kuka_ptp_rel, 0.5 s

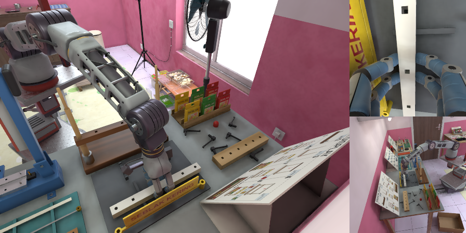R joints 7 69 47 -3 57 -158, 1071 -106 32, 12 -6 -99, -88 45 -14, 20, tips 19 -18 146, 18 18 146, -18 18 146, -18 -18 146. Torso joints 415. Base. Camera 1274 -348 572, -41 65 -64, 85 53 1

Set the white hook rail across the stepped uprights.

PTP_REL {A1 -0.14, A2 -11.17, A3 9.65, A4 0.03, A5 1.51, A6 0.06}
GRIP(5.5)
